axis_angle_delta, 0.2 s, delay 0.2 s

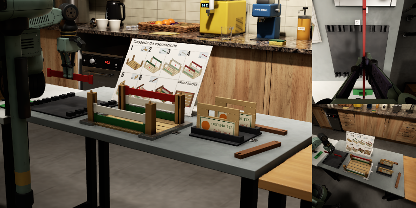R 643 238 143, 0 1 -100, -100 -2 0, 5. Base. Camera -775 -1318 522, 77 60 -24, 62 -79 1

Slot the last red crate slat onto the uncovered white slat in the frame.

position: -2.3 -8.7 2.5; rotation: -0.34 0.94 -0.09 0.2; gripper: 0.0
